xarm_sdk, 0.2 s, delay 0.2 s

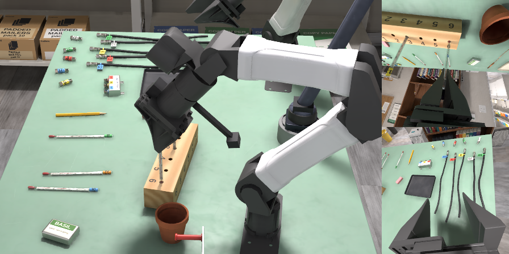R 306 -348 128, 65 39 -65, 45 -89 -8, 75. L 265 266 138, 60 -10 -79, 17 99 0, 6. Camera 52 1202 856, 13 -81 -57, -99 -17 1
right.set_servo_cartesian([305.8, -348.0, 128.0, -173.2, -49.2, 21.9])
right.set_gripper_position(850)
left.set_servo_cartesian([265.2, 265.8, 137.5, 179.8, 37.4, 170.0])
left.set_gripper_position(66)

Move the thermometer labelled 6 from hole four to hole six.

right.set_servo_cartesian([305.8, -348.0, 127.9, -173.2, -49.2, 21.9])
left.set_servo_cartesian([265.2, 265.8, 117.6, 179.8, 37.3, 169.9])
left.set_gripper_position(25)
